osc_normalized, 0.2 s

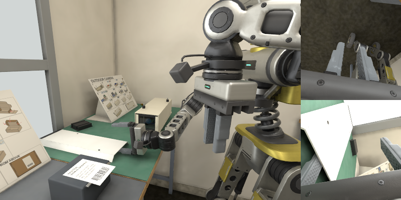R 602 9 67, 94 -33 -11, 11 -4 99, 100. L 351 330 222, 0 0 -100, 15 -99 0, 24. Base. Camera 479 604 368, -2 -97 -23, -100 2 2

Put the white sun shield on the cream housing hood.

[0.031, -0.015, -0.006, 0.000, 0.000, 0.000, -0.81, 0.000, 0.000, 0.000, 0.000, 0.000, 0.000, 0.57, 0.000, 0.000, 0.000]
